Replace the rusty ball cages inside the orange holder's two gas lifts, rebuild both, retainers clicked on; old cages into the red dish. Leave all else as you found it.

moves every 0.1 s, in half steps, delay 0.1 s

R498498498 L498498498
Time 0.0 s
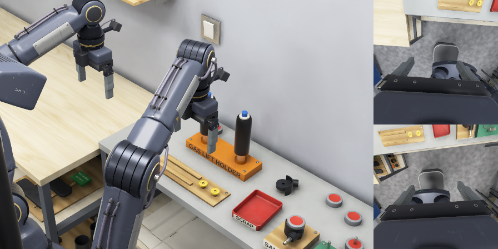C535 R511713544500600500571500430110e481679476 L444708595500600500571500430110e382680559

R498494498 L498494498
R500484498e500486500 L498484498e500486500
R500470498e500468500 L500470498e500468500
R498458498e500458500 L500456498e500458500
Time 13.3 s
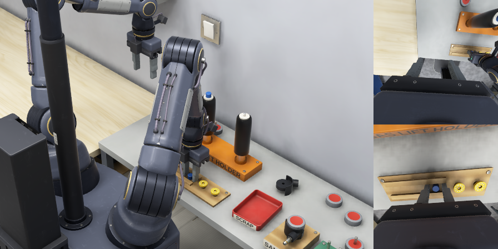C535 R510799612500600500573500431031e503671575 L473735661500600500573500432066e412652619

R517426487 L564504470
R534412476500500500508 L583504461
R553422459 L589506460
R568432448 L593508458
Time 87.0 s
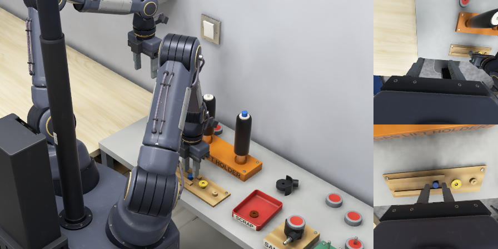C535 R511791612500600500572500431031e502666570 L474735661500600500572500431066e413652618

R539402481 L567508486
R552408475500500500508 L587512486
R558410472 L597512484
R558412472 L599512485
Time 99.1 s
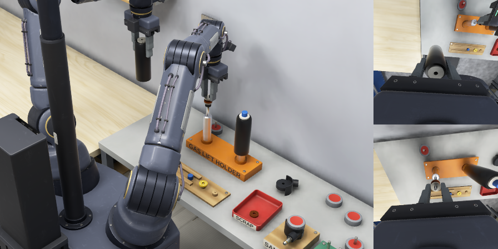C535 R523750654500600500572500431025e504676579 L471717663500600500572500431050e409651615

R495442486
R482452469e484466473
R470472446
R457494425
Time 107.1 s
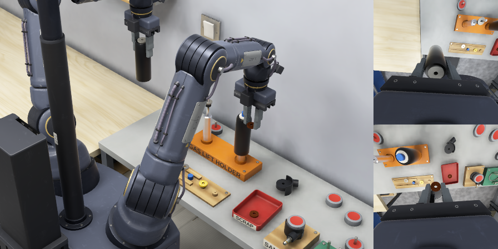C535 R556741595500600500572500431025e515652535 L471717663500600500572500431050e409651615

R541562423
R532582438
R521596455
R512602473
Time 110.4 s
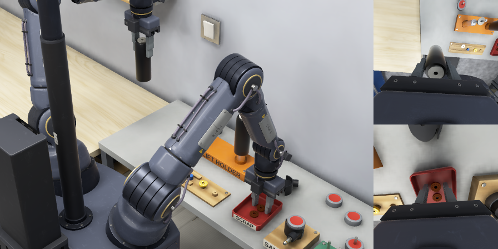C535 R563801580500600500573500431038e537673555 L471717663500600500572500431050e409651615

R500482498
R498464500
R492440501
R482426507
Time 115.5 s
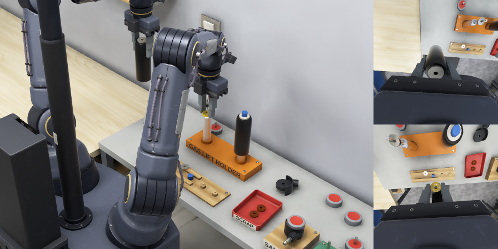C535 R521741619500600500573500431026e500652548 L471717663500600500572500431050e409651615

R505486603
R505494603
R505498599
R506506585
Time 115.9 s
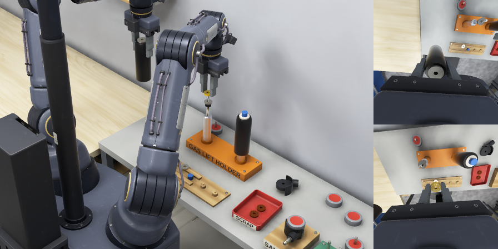C535 R523738642500600499573499431026e500662566 L471717663500600500572500431050e409651615

R504520564
R503532540
R503536514
R500528500
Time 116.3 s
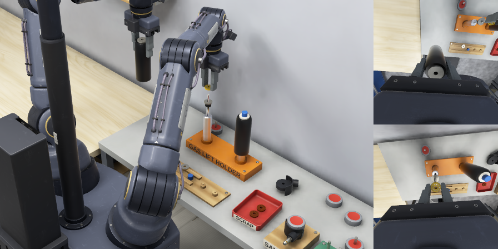C535 R523745655500600500573500431026e502676580 L471717663500600500572500431050e409651615

hold
hold
R500498498
hold
R500500496
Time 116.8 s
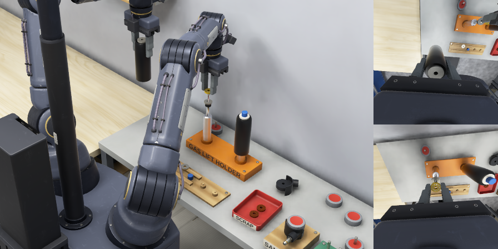C535 R523746655500600500573500431026e502676580 L471717663500600500572500431050e409651615

R500504498
R500506498
R500506498
R500506496
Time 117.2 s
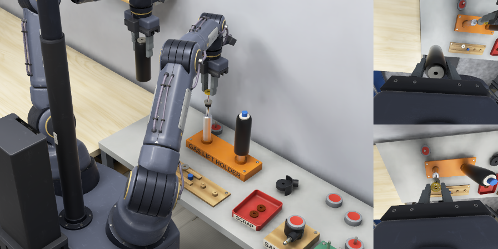C535 R523747655500600500573500431026e502676580 L471717663500600500572500431050e409651615

R500508496
R500510496
R500510498502502500500
R500510498
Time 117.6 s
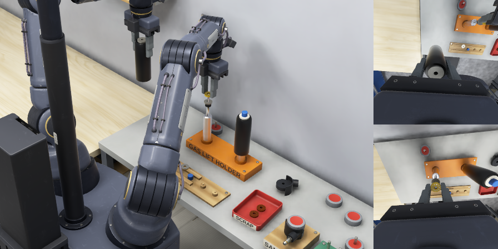C535 R523750655500600500573500431026e502676580 L471717663500600500572500431050e409651615

R500508498500500500500
R500510498
R500510498
R500510498
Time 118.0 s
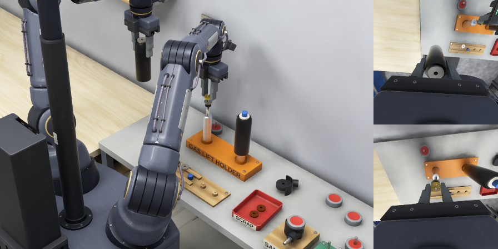C535 R523752655500600500572500431026e502677581 L471717663500600500572500431050e409651615

R500510498
R500510498
R500510498
R500506498
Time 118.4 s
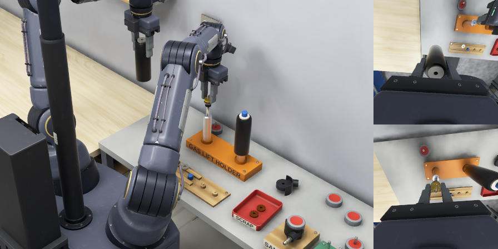C535 R523755655500600500572500431026e502678581 L471717663500600500572500431050e409651615

R500502498
hold
hold
R500500498500500500513
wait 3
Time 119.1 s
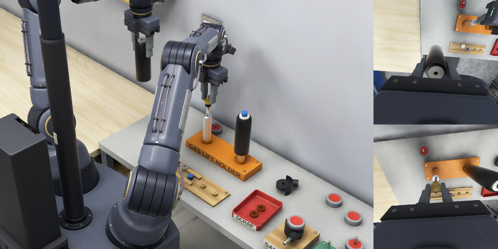C535 R523755655500600500572500431026e502678581 L471717663500600500572500431050e409651615

hold
hold
R500488496
R500470496
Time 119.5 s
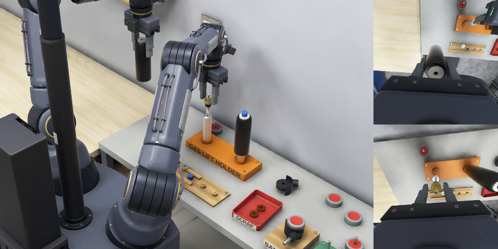C535 R523755655500600500572500431039e502678581 L471717663500600500572500431050e409651615

R500446496
R498424494e493486489
R489430477e485470477
R473452454e481452457
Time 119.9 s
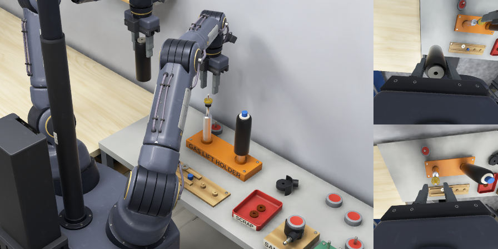C535 R523743654500600500572500431039e502675580 L471717663500600500572500431050e409651615

R460482431e478440440
R452506415e475436428
R450530408e477444430
R454552415500500500500e482462445
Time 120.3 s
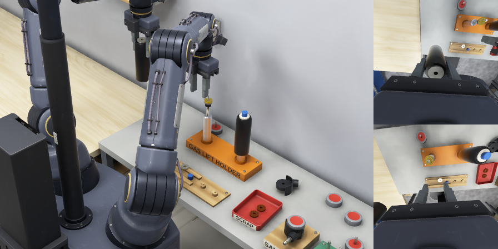C535 R514741639500600500572500431039e497662567 L471717663500600500572500431050e409651615

R463570429e486480469
R470590444
R478600462
R487606479
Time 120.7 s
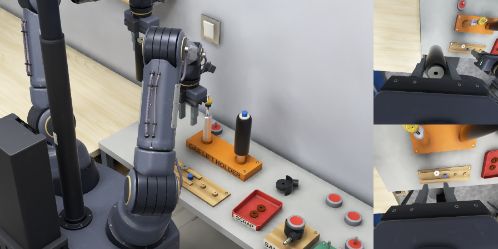C535 R506761625500600500572500431039e493658561 L471717663500600500572500431050e409651615

R495610488
R498606494
R498588498
R500564498
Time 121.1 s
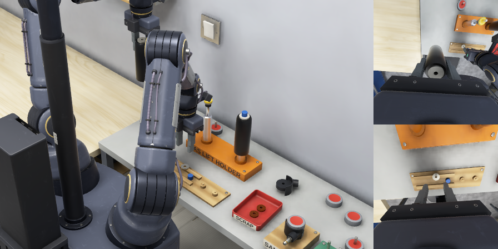C535 R505784623500600500572500431039e494667572 L471717663500600500572500431050e409651615

R500536498
hold
R500500498
hold
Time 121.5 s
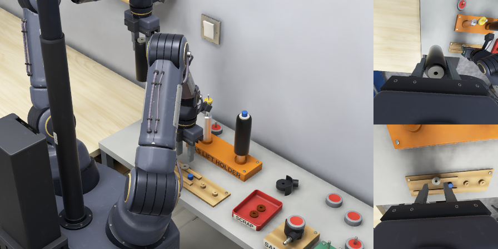C535 R505789623500600500572500431039e494669575 L471717663500600500572500431050e409651615

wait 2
R500510496
R500524496
R500534496
R500538496
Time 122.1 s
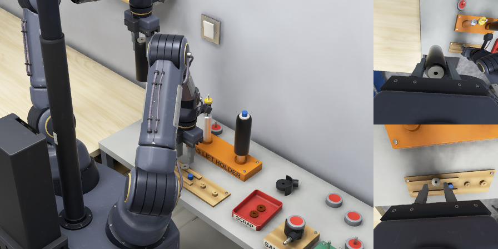C535 R505792623500600500572500431039e495672577 L471717663500600500572500431050e409651615

R502532498
R500518498
R500508498
hold
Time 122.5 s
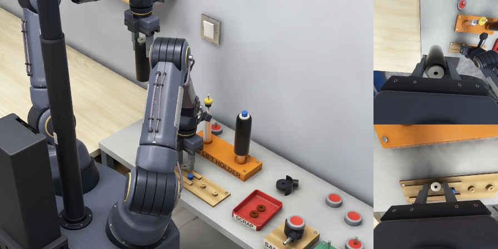C535 R506798623500600500572500431039e495675580 L471717663500600500572500431050e409651615

hold
hold
R500498498500500500461
hold
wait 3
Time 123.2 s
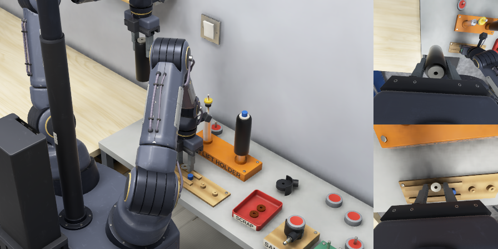C535 R506799623500600500572500431035e496675580 L471717663500600500572500431050e409651615

hold
hold
hold
R500488496
R500470496
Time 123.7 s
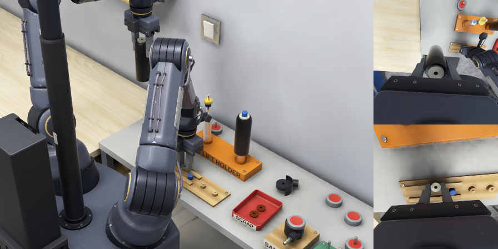C535 R506799623500600500572500431025e496675580 L471717663500600500572500431050e409651615

R500444498
R500416498
R500398496
R500390496
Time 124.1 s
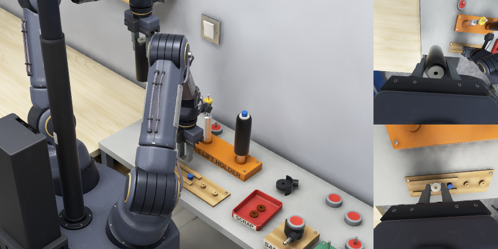C535 R506784623500600500572500431025e494665570 L471717663500600500572500431050e409651615

R502388500
R504390506
R511392517e496478466
R518400529e499492484
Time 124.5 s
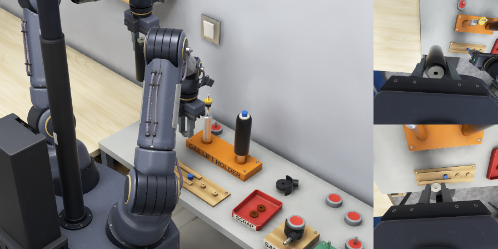C535 R506759624500600500572500431025e494657559 L471717663500600500572500431050e409651615

R529412548e507506509
R540426567
R547448579
R550468588
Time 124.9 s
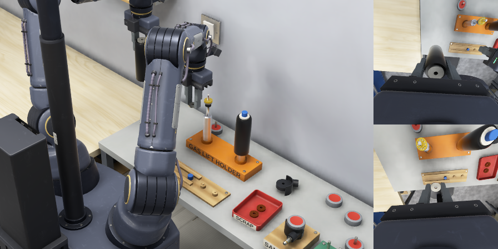C535 R514741637500600500572500431025e496662566 L471717663500600500572500431050e409651615

R547492581
R540514567
R523532540
R509540515
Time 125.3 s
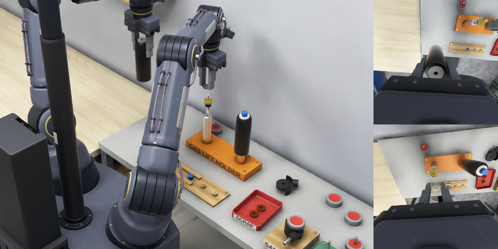C535 R522740652500600499572500431025e501672577 L471718663500600500572500431050e409651615

R502532502
R500514498
hold
hold
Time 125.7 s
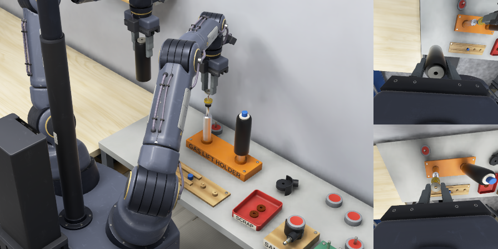C535 R523747655500600500572500431025e502676580 L471717663500600500572500431050e409651615

hold
hold
R500498496
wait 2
R500500496
R500504496
R500504496
R500504498
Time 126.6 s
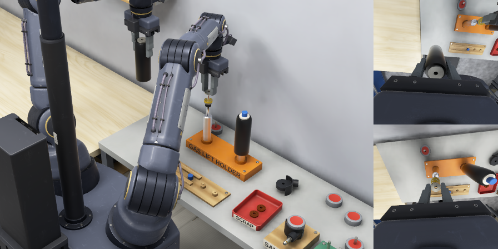C535 R523747654500600500572500431025e502675580 L471717663500600500572500431050e409651615

R500506498
R500508498
R500508496
R500508496
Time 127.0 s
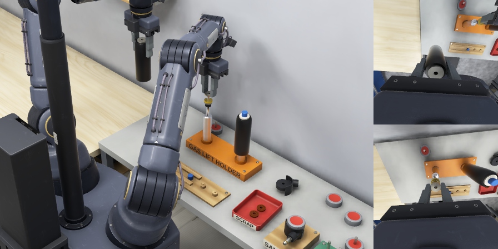C535 R523749655500600500572500431025e502676580 L471717663500600500572500431050e409651615

R500510496
R500510496
R500510496
R500508496
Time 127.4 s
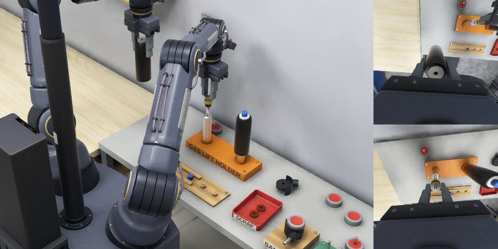C535 R523751655500600500572500431025e502676580 L471717663500600500572500431050e409651615

R500508496
R500508496
R500506496
R500502496
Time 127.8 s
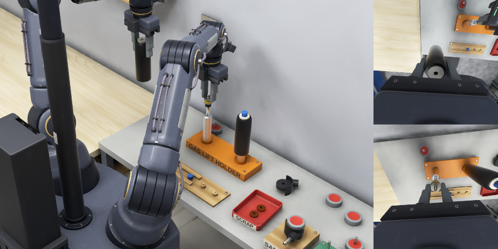C535 R523754655500600500572500431025e502677581 L471717663500600500572500431050e409651615

hold
hold
R500500496500500500514
hold
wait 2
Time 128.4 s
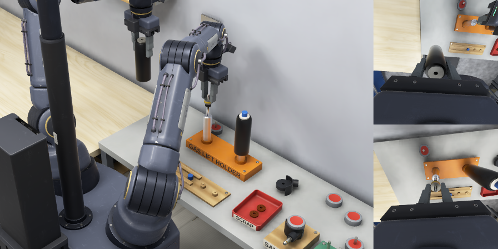C535 R523754654500600500572500431038e502677581 L471717663500600500572500431050e409651615

R500498498
hold
R500488498
R500472496
R500454494
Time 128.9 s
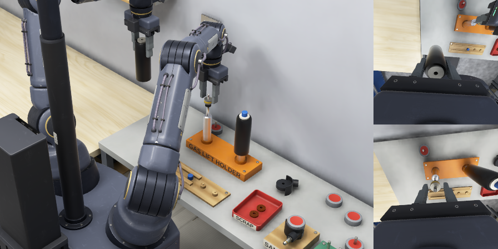C535 R524753654500600500572500431039e502676580 L471717663500600500572500431050e409651615

R501436492
R506440476 L508496495
R513462451 L522496493
R521486423500500500492 L547496489
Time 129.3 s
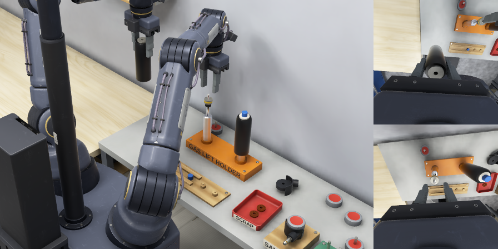C535 R524741651500600500572500431039e502670575 L472717663500600500573500431050e410651616

R526498408 L571494483
R529502400e505448430 L592492480
R529504398 L604494479
R529504400 L606494479
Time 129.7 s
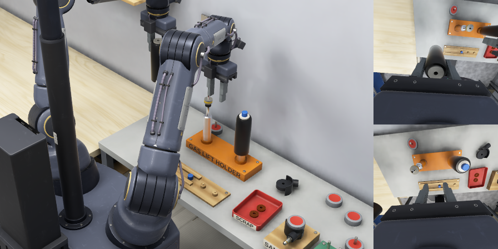C535 R530741631500600501572500431031e503658559 L489717660500600500572500431050e424653620

R529502398 L610492479
R527502402 L604494479
R526502404 L600496481
R522502417 L583508483
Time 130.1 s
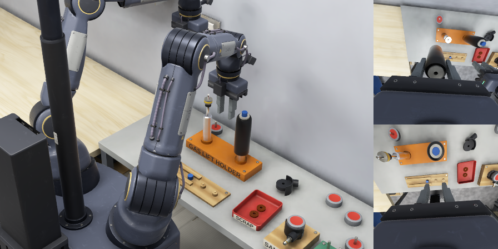C535 R537742610500600501572500431031e506651542 L512716656500600500573500431050e444660622

R514502441 L555528490
R508500466 L526540496
R501498486 L508544499
L498540498
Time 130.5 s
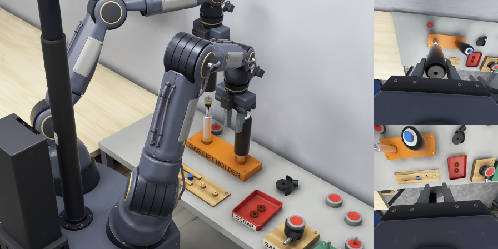C535 R540742599500600501572501431031e507650535 L523721654500600500572500431050e451664623

L496530500
L496518500
hold
hold
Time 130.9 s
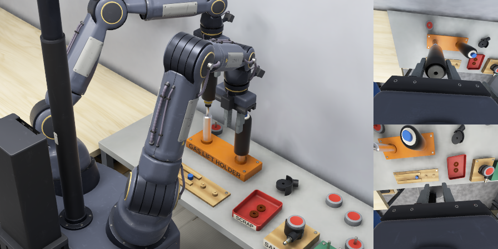C535 R540742599500600500572500431031e507650535 L523729654500600500572500431050e451664623

hold
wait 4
L496498500
R498500500
L498496500
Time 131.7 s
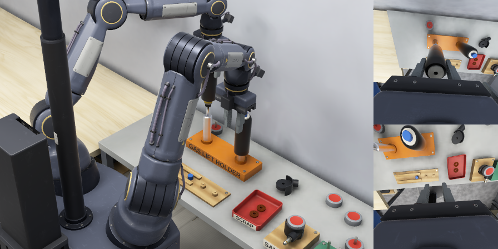C535 R540742599500600500572500431031e507650536 L523729654500600500572500431050e451664624

hold
hold
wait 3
L498500498
L498502500
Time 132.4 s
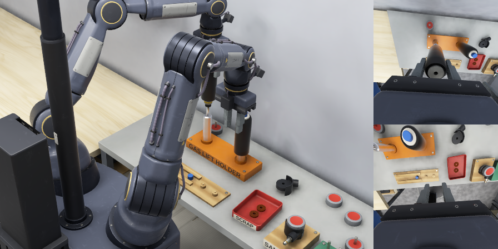C535 R540742599500600500572500431031e507650536 L523729654500600500572500431050e451664624

L498506500
L498508498
L496508498
L496506498
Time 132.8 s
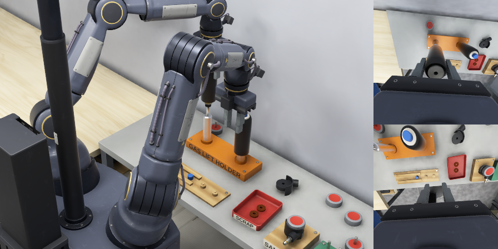C535 R540742599500600500572500431031e507650536 L523731654500600500572500431050e451664624

L498504500
hold
hold
hold
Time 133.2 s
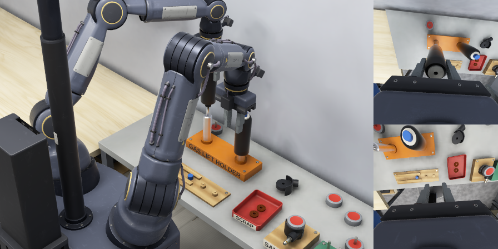C535 R540742599500600500572500431031e507650536 L523732655500600500573500431050e451665624

L498512498
L498528498
L498546498
L498554498
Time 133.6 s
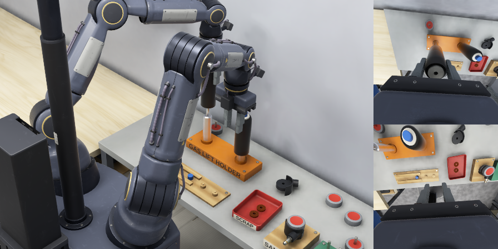C535 R540742599500600500572500431031e507650536 L523739654500600500572500431050e452665625

L498550498
L498540498
L496542500
L496546500
